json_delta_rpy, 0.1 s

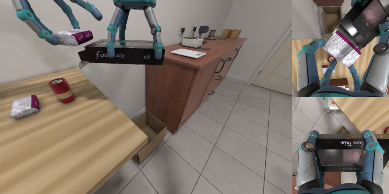R 437 36 159, 2 1 -100, 71 70 2, 126, tips 0 -71 123, 73 0 122, 0 72 122, -72 0 122. L 425 206 190, 10 -19 -98, -3 -98 19, 106, tips 0 98 105, 54 0 123, 0 -21 123, -37 0 124. Base. Camera 163 3 215, 78 3 -62, 4 -100 0

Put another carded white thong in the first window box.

{"right": {"grip": 0.91}, "left": {"position": {"x": 0.1, "y": -2.5, "z": -2.3}, "rotation": {"roll": 0.0, "pitch": 0.0, "yaw": -0.2}}}
